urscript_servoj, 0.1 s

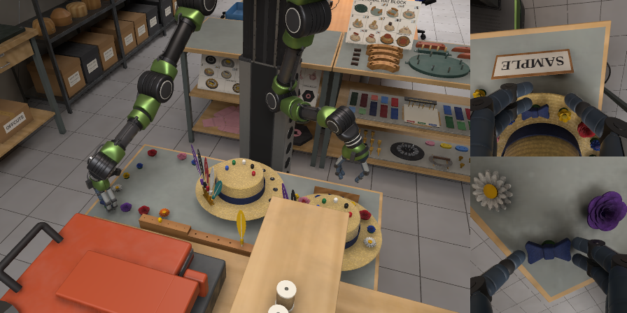R joints 0 45 26 -38 -85 -66, 667 -287 24, 0 0 -100, 27 96 0, 59, tips 0 -38 145, 12 37 147, -12 37 146. L joints 61 -23 133 -20 -75 -150, 191 488 131, 0 0 -100, -3 100 0, 40, tips 0 29 146, 12 -28 146, -12 -28 146. Torso joints 691. Base. Camera 1324 677 1086, -67 -40 -62, -51 86 -1
servoj([-0.0039, 0.7900, 0.4500, -0.6704, -1.4882, -1.1446]) # right
rq_move(137) # right
set_thumb([0.000, -0.038, 0.145]) # right
set_index([0.012, 0.037, 0.147]) # right
set_middle([-0.012, 0.037, 0.146]) # right
servoj([1.0583, -0.3963, 2.3173, -0.3484, -1.3113, -2.6134]) # left
rq_move(175) # left
set_thumb([0.000, 0.029, 0.146]) # left
set_index([0.012, -0.028, 0.146]) # left
set_middle([-0.012, -0.028, 0.146]) # left
set_torso([0.691])
set_base([0.000, 0.000, 0.0000])

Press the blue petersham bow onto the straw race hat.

servoj([-0.0044, 0.8179, 0.3800, -0.6727, -1.4572, -1.1188]) # right
rq_move(155) # right
set_thumb([0.000, -0.033, 0.145]) # right
set_index([0.012, 0.032, 0.147]) # right
set_middle([-0.012, 0.032, 0.146]) # right
set_middle([-0.012, -0.028, 0.147]) # left
